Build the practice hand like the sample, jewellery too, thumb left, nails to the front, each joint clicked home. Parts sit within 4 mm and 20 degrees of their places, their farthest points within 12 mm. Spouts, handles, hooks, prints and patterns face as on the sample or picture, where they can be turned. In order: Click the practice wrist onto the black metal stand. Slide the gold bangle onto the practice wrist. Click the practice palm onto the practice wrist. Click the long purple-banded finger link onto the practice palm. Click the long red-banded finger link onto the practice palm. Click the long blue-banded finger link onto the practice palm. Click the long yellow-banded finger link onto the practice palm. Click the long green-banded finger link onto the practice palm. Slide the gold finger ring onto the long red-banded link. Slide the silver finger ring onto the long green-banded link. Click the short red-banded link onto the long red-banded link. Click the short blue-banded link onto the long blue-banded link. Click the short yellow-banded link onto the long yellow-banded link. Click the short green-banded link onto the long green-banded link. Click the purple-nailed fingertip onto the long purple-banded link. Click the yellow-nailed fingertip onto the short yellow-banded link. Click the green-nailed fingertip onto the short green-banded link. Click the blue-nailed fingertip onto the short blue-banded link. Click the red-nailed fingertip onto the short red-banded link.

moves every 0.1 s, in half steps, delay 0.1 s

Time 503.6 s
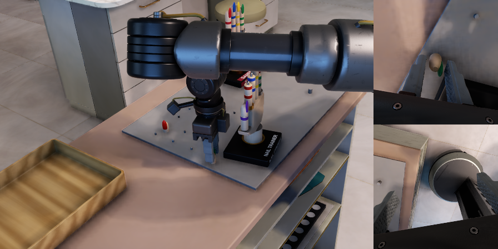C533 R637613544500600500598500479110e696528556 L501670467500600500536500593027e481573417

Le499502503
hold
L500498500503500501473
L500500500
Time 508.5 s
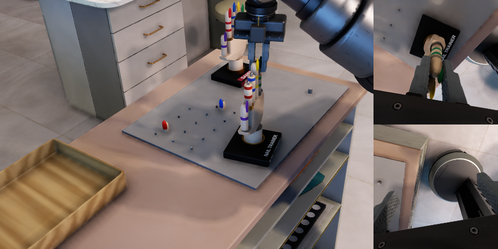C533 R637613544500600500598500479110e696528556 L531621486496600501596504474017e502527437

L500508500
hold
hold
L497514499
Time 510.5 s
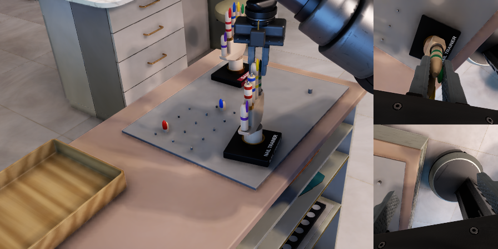C533 R637613544500600500598500479110e696528556 L531623486496600501596504474017e502528438

hold
hold
L500498500499500498500
L500488500497500495500e502490492
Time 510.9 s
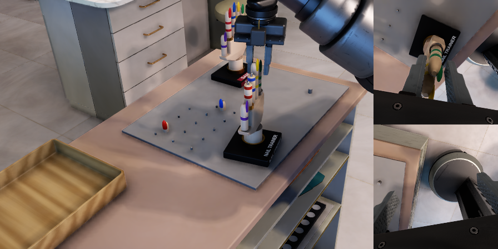C533 R637613544500600500598500479110e696528556 L532623486496600501596504474027e502528438

L502472499498500492500
L502446499499496494500
L499430505501490497500
L489448525500482500500
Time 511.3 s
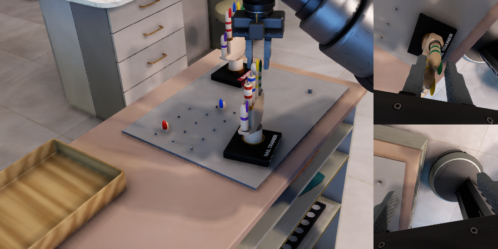C533 R637613544500600500598500479110e696528556 L532617486500600500597500475027e502525435

L480484544500474500500
L471528561498468501500
L466558569498464501500e499534566
L466574569500462500500e497544569
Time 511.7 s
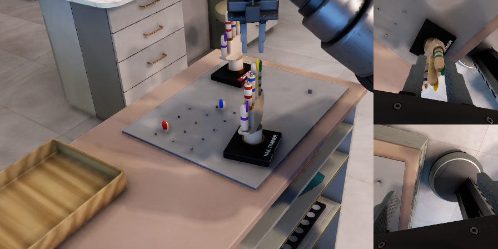C533 R637613544500600500598500479110e696528556 L528612493500600500600500490027e504524438

L466578569500460500500e488560567
L467576566503460501500e485572565
L468578565501460502500
L467578566501460502500
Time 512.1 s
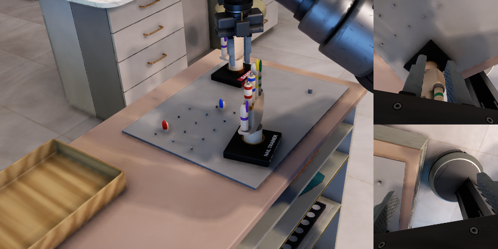C533 R637613544500600500598500479110e696528556 L522627507500600499599500517027e503535452

L468578568501460502500
L469580567503460501500
L471582561503460501500
L475584549501462502500
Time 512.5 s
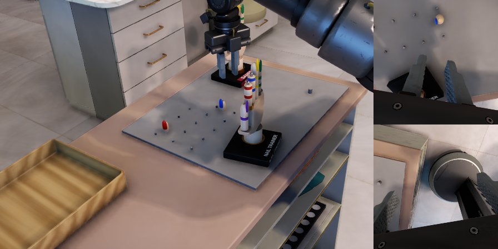C533 R637613544500600500598500479110e696528556 L515642520500600499590500543027e503548464

L480580537501466502500
L490564522500474500500
L496544509502482499500
L499522503
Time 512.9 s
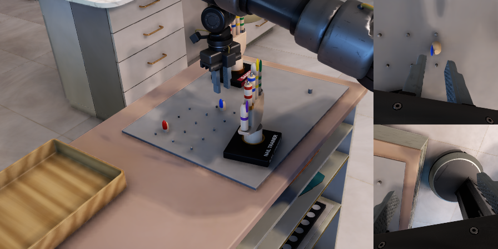C533 R637613544500600500598500479110e696528556 L511657527500600499578500562027e505561472

hold
L500500500501500502500
hold
hold
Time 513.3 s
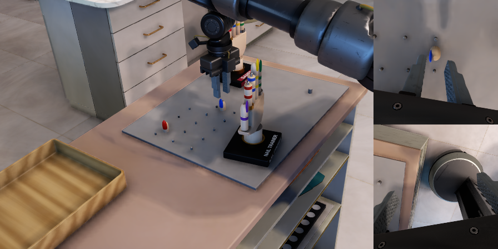C533 R637613544500600500598500479110e696528556 L511660528500600500576500565027e505563473

L502510499
L501522497
L501542497500498500500
L500554500e497546506
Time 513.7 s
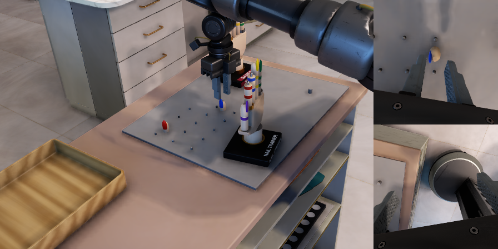C533 R637613544500600500598500479110e696528557 L511662528500600500576500565027e505564473

L500552500e496548505
L500536500
L500516500
hold
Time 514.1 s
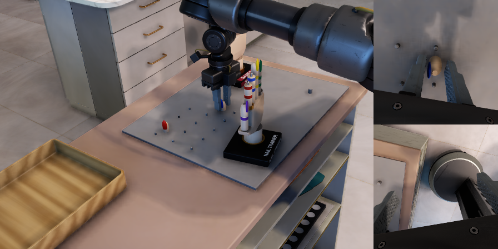C533 R637613544500600500598500479110e696528556 L511671528500600500575500566027e504572474

L500500500
L500500500500500500473
hold
hold
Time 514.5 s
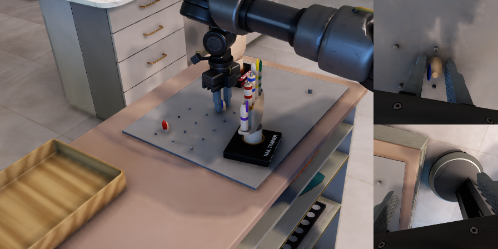C533 R637613544500600500598500479110e696528556 L511672528500600500575500566027e504573474

hold
hold
hold
L500488500500498500500
L502472499500492500500
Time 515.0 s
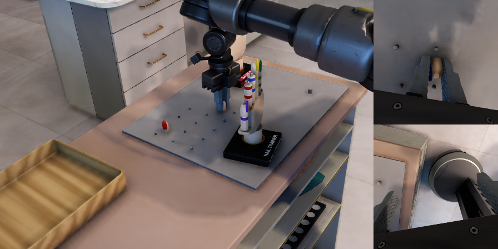C533 R637613544500600500598500479110e696528556 L511672528500600500575500566017e504573474

L501452497500482500500
L501438495500472500500
L502430492500464500500
L503424489500462500500
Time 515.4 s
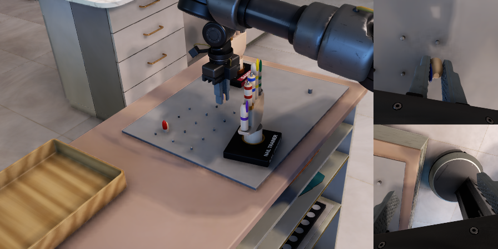C533 R637613544500600500598500479110e696528556 L511664527500600500567500574017e503568472

L504424484499460498500
L505422481499460498500e495450475
L507424477498460501500e499442475
L509426472498460501500e500440472
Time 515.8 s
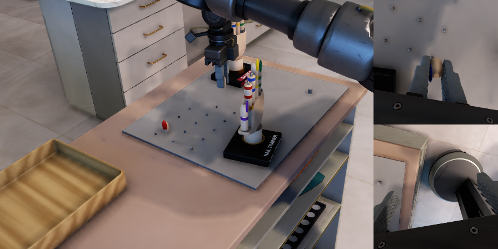C533 R637613544500600500598500479110e696528556 L512649525500600501545499589017e501560467

L511428468500460500500e499442466
L509432464499460498500e501438462
L509434460499460498500e502440460
L511434456499460498500e503440457
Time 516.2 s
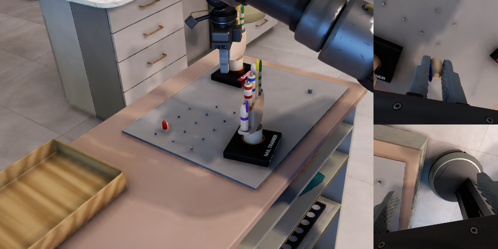C533 R637613544500600500598500479110e696528556 L514635519500600501520500598017e501548461

L515438454500460500500e500452456
L516438451498460501500e498456453
L516442449498460501500e503452450
L515444447499460498500e504452447
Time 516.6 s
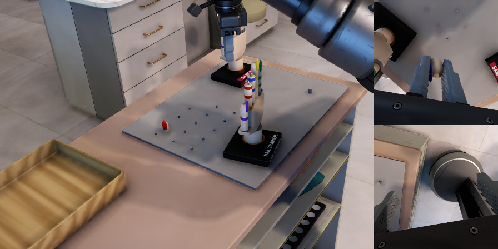C533 R637613544500600500598500479110e696528556 L517622510500600501492499600017e501538451

L516448444499460498500e500462444
L517450442499460498500e503462442
L516452440498460501500e507458440
L517454439498460501500e507464440
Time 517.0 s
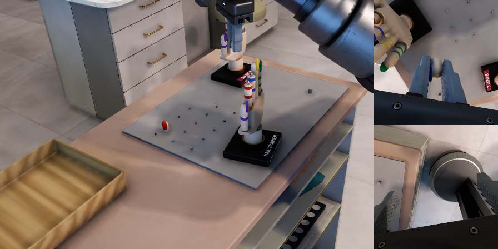C533 R637613544500600500598500479110e696528556 L520612499500600500465500594017e502529440

L519456438500460500500e501476439
L520464435499460498500e497486439
L519476433499462498500
L518494436499464498500
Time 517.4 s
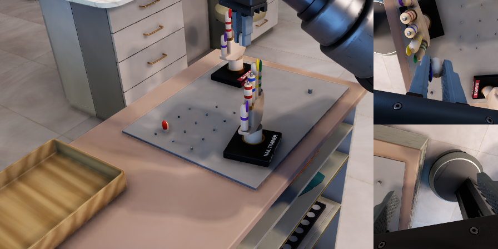C533 R637613544500600500598500479110e696528556 L523603486500600501441499580017e502524428

L513522451500464500500
L509542467500466500500
L505544485497474499500
L504532495499484498500
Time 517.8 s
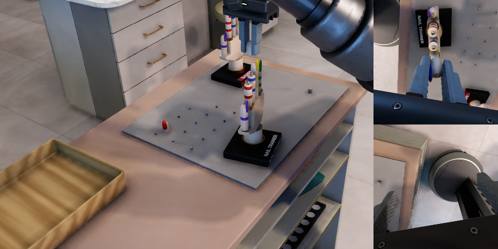C533 R637613544500600500598500479110e696528556 L526606476500600501423499564017e499526420

L502516499500492500500
hold
hold
hold
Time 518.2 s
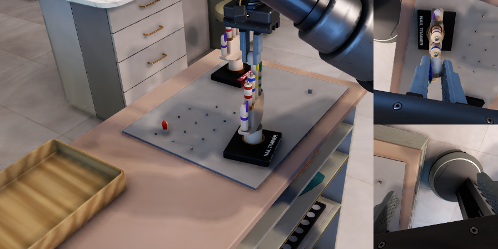C533 R637613544500600500598500479110e696528556 L526610475500600500418500557017e497528421

hold
L500514500502492503500
L499528498504484507500
L501528497504486507500
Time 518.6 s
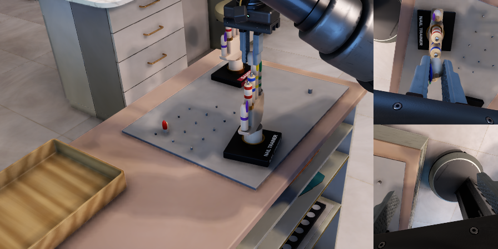C533 R637613544500600500598500479110e696528556 L526611475499600501417499556017e497529421

L500520500e500502507
L500514500
L500514500
L502512499
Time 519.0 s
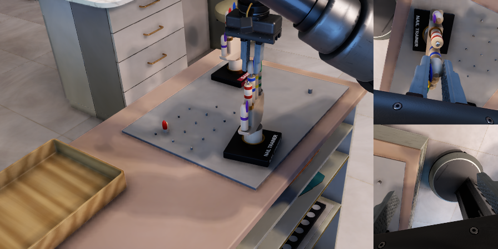C533 R637613544500600500598500479110e696528556 L526616475496600502414495551017e497530423

L499510498
hold
hold
hold
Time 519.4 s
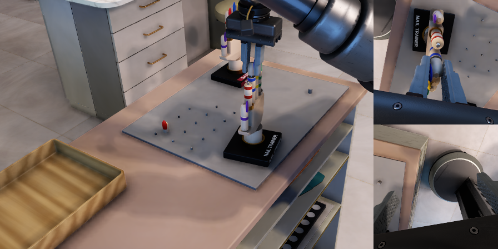C533 R637613544500600500598500479110e696528556 L526617475496600503414495551017e496530424

L497516499
L496522500
L496526500
L496528500
L496528500
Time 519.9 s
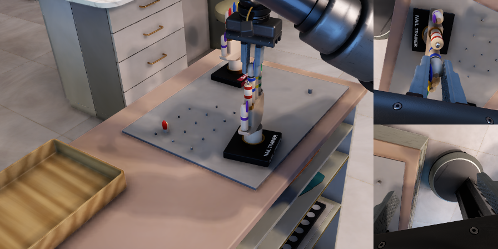C533 R637613544500600500598500479110e696528556 L526617475496600503414495551017e496531424

hold
hold
L497512499
L499504498
L501500497
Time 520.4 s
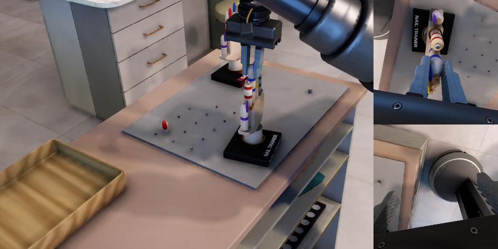C533 R637613544500600500598500479110e696528556 L526618475496600503414495551017e496531424

L502498496
L502496496
hold
L502496499
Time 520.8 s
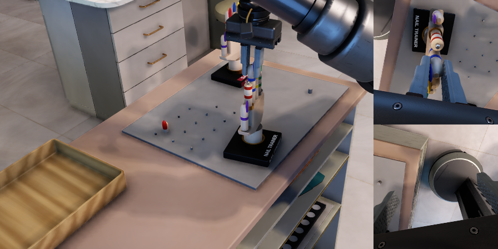C533 R637613544500600500598500479110e696528556 L526618475496600503414495551017e496531424

hold
hold
L502496499500500500510
hold
hold
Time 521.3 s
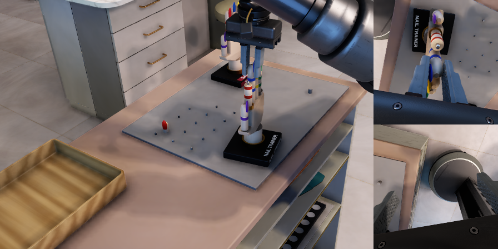C533 R637613544500600500598500479110e696528556 L526618475496600503414495551025e496531424

hold
L500494500498500497500
L502480499496500493500
L502456499496500493500
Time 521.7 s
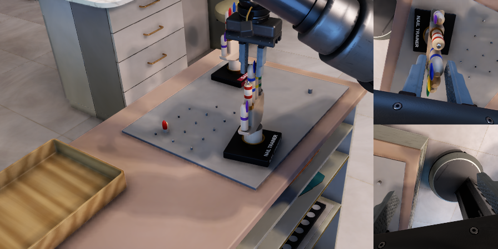C533 R637613544500600500598500479110e696528556 L527617475497600502414497551027e496531424

L502430499e521464476
L489434504499506498500e521466481
L466462517498514501500
L440500533500524500500e500504512
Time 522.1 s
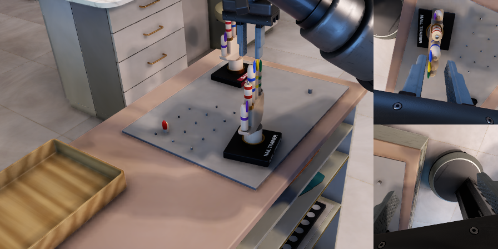C533 R637613544500600500598500479110e696528556 L525605475500600500415500553027e499526419

L415528545500532500500e493516523
L402542550500538500500e488524530
L401548549500538500500e487530540
L404552549501540502500e489530544
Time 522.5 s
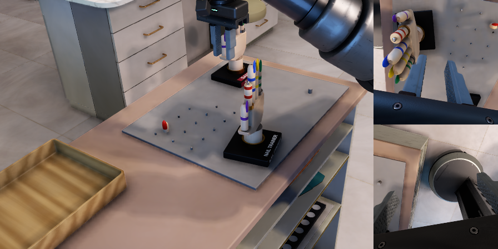C533 R636613544500600500598500479110e696528556 L509610484501600500429501570027e498528423

L407556550501540502500
L408562549501540502500
L412568547501540502500
L417576544501540502500e485560553
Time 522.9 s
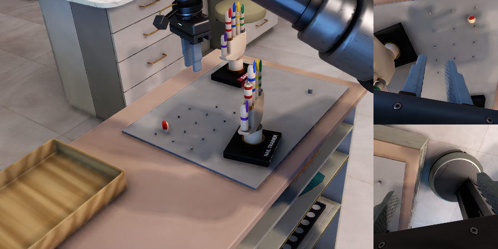C533 R637613544500600500598500479110e696528556 L491621494501600500450501587027e496535433

L422582541501540502500e482574552
L431592536501540502500e480584549
L439600531501540502500e483588547
L452606526501538502500e486590539
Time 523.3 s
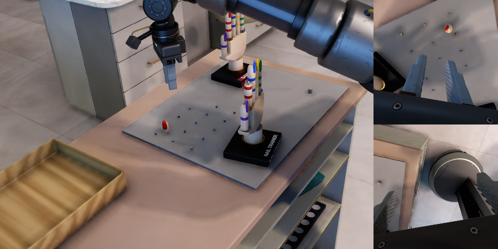C533 R637613544500600500598500479110e696528556 L476638501501600499475501597027e493548443

L467608519503536501500e488584528
L481592511503532501500e492566518
L491568505501522502500e494550510
L498538501501512502500e496534505
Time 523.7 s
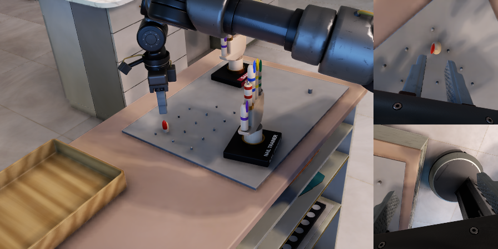C533 R636613544500600500598500479110e696528556 L470657505500600500498500600027e491563450

L503516501
L500504500500502500500
hold
L500500500
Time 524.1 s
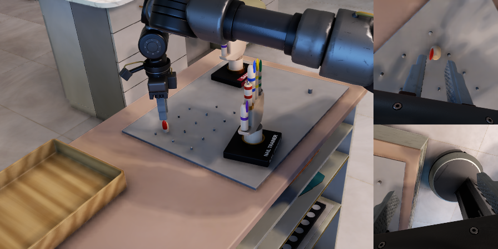C533 R637613544500600500598500479110e696528556 L470660505500600500502500600027e490568451

hold
L502492499500504500500
L500488500500508500500
L500500500500512500500
L500522500500516500500
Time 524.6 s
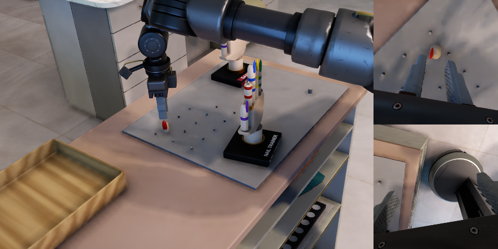C533 R637613544500600500598500479110e696528556 L470659505500600500505500600027e490567451

L500544500500518500500e496534500
L498556501500516500500e497546506
L499552498500510500500e499536505
L500536500e501524506
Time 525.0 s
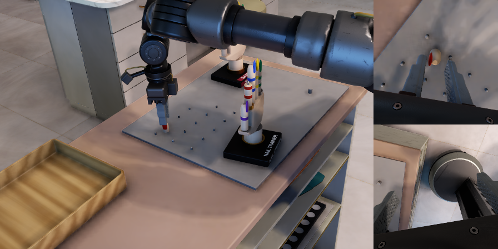C533 R637613544500600500598500479110e696528556 L470666505500600500516500599027e490572452

L502516499
hold
hold
L500500500500500500473
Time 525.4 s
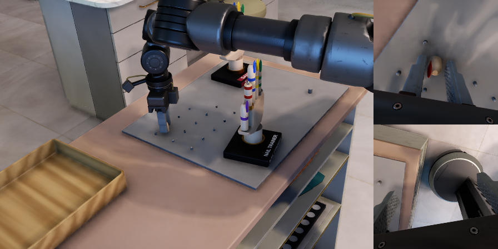C533 R637613544500600500598500479110e696528556 L470671505500600500517500598027e490575452

hold
hold
hold
hold
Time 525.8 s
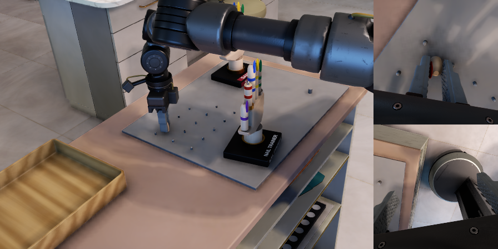C533 R637613544500600500598500479110e696528556 L470671505500600500517500598017e490575452

hold
L500486500500498500500
L502468499500494500500
L503438498500484500500
L507412496500472500500
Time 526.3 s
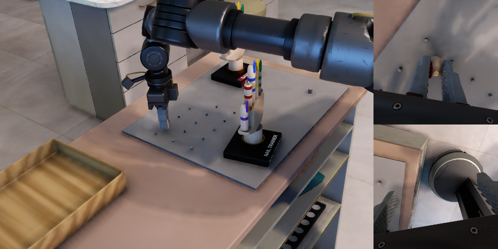C533 R637613544500600500598500479110e696528556 L470667505500600500515500599017e490574452

L512394493500464500500
L518388487500462500500e502428471
L527386482500462500500e506418471
L533388478499460498500e511412468
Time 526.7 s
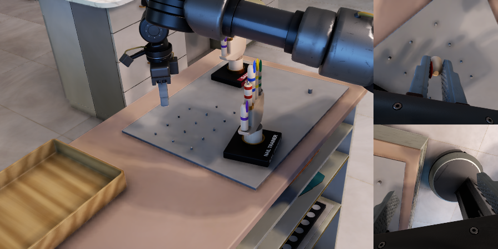C533 R637613544500600500598500479110e696528556 L472646503500600501491499600017e489563447

L544394472499460498500e513418462
L551400468499460498500e516420460
L558408461499462498500e518424452
L565414457499462498500e522424450
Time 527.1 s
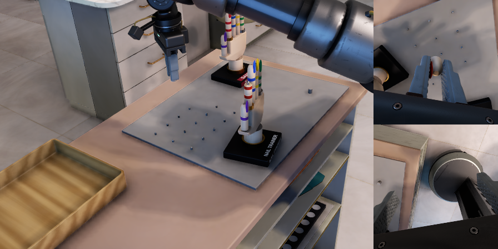C533 R637613544500600500598500479110e696528556 L481626497500600501464499593017e491547439

L574420452499462498500e521432446
L579428449497460499500e523438445
L584436446499460498500e523446445
L588444444499460498500e519456445
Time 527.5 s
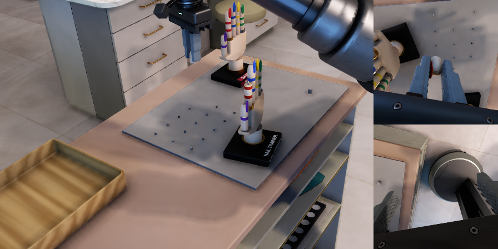C533 R637613544500600500598500479110e696528556 L496610488500600500441500580017e496533428

L589450443499462498500e520460447
L589458443499462498500e524460449
L584476449499466498500e520472458
L575498454499470498500e508488470
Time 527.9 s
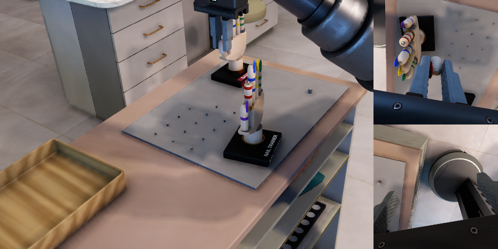C533 R637613544500600500598500479110e696528556 L513601477499600501422499562017e500524417

L558528464499474498500e490512487
L540550474499474498500e479528503
L522556487499478498500e478530510
L510544497499486498500
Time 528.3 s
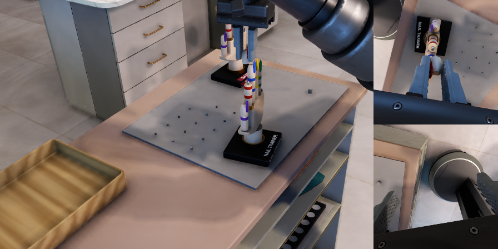C533 R637613544500600500598500479110e696528556 L523607470499600500411499547017e499525413

L504524500499492498500
hold
hold
hold
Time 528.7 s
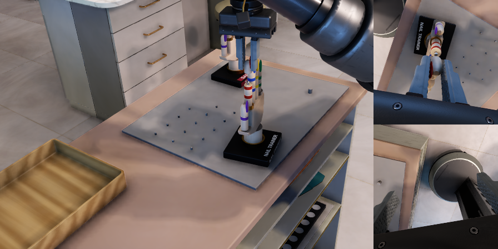C533 R637613544500600500598500479110e696528556 L524611470500600500409500542017e497528415

hold
L500514500502500503500
L500526500504500507500
L502528499
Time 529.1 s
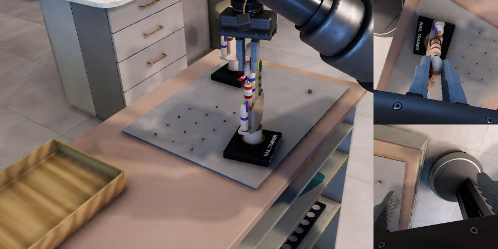C533 R637613544500600500598500479110e696528556 L524613470499600500409499542017e497528416

L500520500
L499516498
L499514498
L500512500
